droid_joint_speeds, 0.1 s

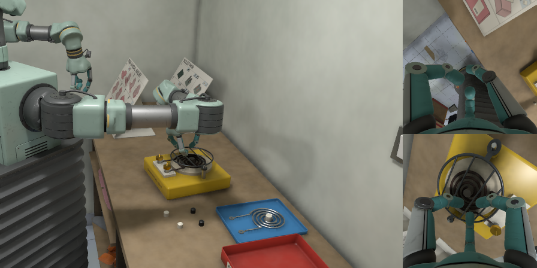R joints 88 49 -95 111 -149 106 64, 535 -286 122, 31 -20 -93, -78 50 -37, 25, tips 0 -21 132, 18 10 132, -18 10 132. L joints 106 44 -96 106 -123 102 -14, 537 217 238, 26 0 -97, 68 -71 18, 10, tips 0 -1 147, 16 -9 108, -17 -9 108. Torso joints 357. Base. Camera -585 -945 756, 81 44 -40, 50 -86 8

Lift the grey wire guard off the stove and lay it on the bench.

[0.00, 0.00, 0.00, 0.00, 0.00, 0.00, 0.00, 0.82, 0.000, 0.000, 0.000, 0.000, 0.000, 0.000, 0.000, 0.000, 0.000, 0.00, 0.00, 0.00, 0.00, 0.00, 0.00, 0.00, 0.93, 0.000, 0.000, 0.000, 0.000, 0.000, 0.000, 0.000, 0.000, 0.000, 0.000, 0.000, 0.000, 0.00]
